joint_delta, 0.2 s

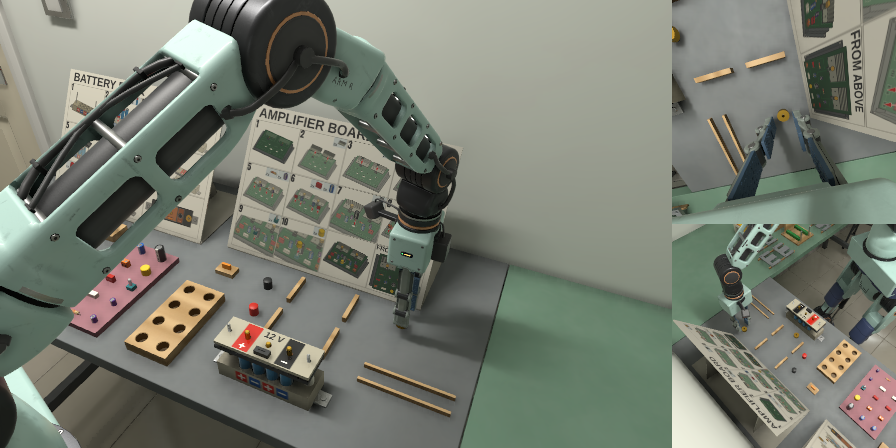R joints 4 54 3 81 -4 45 -109, 611 -18 49, 0 0 -100, 94 34 0, 32. Torso joints 394. Base. Camera 81 -350 675, 58 55 -59, 70 -72 2

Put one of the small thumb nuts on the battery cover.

R498507500502499491502500
